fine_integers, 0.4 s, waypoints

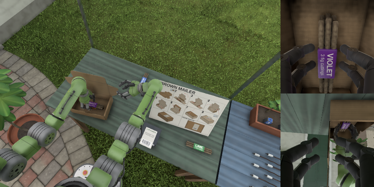R 655 -132 184, 3 82 -57, -100 1 -5, 30, tips 18 -23 147, 18 23 147, -18 23 146, -18 -23 147. L 572 84 44, 0 0 -100, 100 0 0, 45, tips 18 30 146, 18 -31 146, -18 -30 146, -18 31 147. Base. Camera 175 -336 1079, 48 8 -88, 22 -97 3
65460,-13195,18447,-16438,16139,8056,2990,1841,-2257,14705,1842,2333,14690,-1842,2291,14636,-1842,-2328,14692,57156,8434,4423,-22186,-22241,-1,4496,1840,3039,14627,1842,-3057,14615,-1842,-3022,14610,-1842,3101,14662,0,0,0

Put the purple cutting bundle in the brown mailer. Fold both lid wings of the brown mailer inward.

65440,-13058,18452,-16437,16136,8058,3036,1841,-2312,14737,1842,2287,14721,-1842,2361,14646,-1842,-2278,14722,57061,8566,5594,-22159,-22272,17,4430,1840,2943,14625,1842,-3015,14608,-1842,-2928,14607,-1842,2948,14612,-6,1,0
